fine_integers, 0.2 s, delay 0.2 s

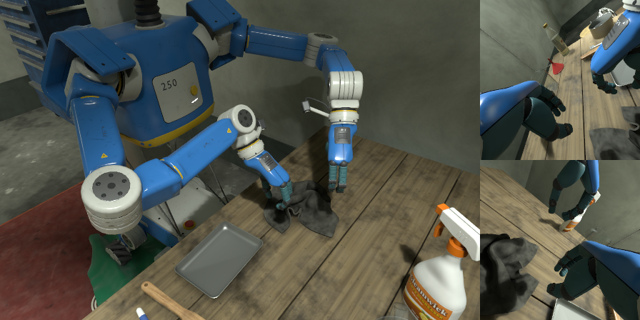R 479 -41 122, -3 7 -100, 99 -14 -4, 27, tips 15 26 125, 21 68 125, 4 68 125. L 597 30 184, 0 0 -100, -51 86 0, 27, tips 15 -26 124, 21 -68 125, 4 -68 125. Base. Camera 809 -556 685, -53 62 -58, 79 61 -6
47919,-4057,12243,-23165,-20102,-390,2698,1525,2591,12472,2105,6781,12526,416,6796,12541,59715,2959,18371,8323,-30292,-36,2660,1480,-2607,12422,2101,-6758,12525,425,-6775,12542,0,0,0

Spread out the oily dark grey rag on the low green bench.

47574,-2615,12796,-23140,-21179,52,2674,1542,2591,12477,2103,6802,12530,421,6799,12479,59709,2950,18355,8323,-30291,-35,2682,1491,-2570,12429,2099,-6780,12530,428,-6796,12550,2,8,1
